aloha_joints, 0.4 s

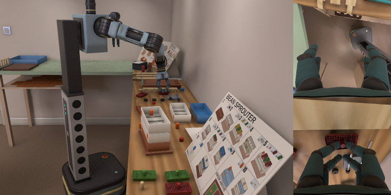R joints 71 42 -104 91 64 -73 84, 473 -235 35, 6 -20 -98, 90 -42 14, 11, tips 19 -11 130, 19 15 131, -19 9 131, -19 -8 131. L joints 34 80 -19 133 94 -107 118, 343 310 302, 0 0 -100, -34 -94 0, 112, tips 19 66 131, 19 -66 131, -19 -66 131, -19 66 131. Torso joints 826. Base. Camera -443 -1601 543, 47 82 -32, 87 -49 1
[0.591, 1.402, -0.330, 2.319, 1.644, -1.860, 2.057, 1.00, 0.019, 0.066, 0.131, 0.019, -0.066, 0.131, -0.019, -0.066, 0.131, -0.019, 0.066, 0.131, 1.246, 0.729, -1.809, 1.596, 1.116, -1.266, 1.472, 0.09, 0.019, -0.011, 0.130, 0.019, 0.015, 0.131, -0.019, 0.009, 0.131, -0.019, -0.008, 0.131, 0.826, 0.000, 0.000, 0.000]

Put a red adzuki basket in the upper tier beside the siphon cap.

[0.590, 1.403, -0.329, 2.320, 1.645, -1.859, 2.057, 1.00, 0.019, 0.066, 0.131, 0.019, -0.066, 0.131, -0.019, -0.066, 0.131, -0.019, 0.066, 0.131, 1.259, 0.740, -1.805, 1.617, 1.122, -1.283, 1.474, 0.00, 0.019, -0.006, 0.128, 0.019, 0.004, 0.127, -0.019, -0.002, 0.126, -0.019, 0.004, 0.126, 0.826, 0.000, 0.000, 0.000]
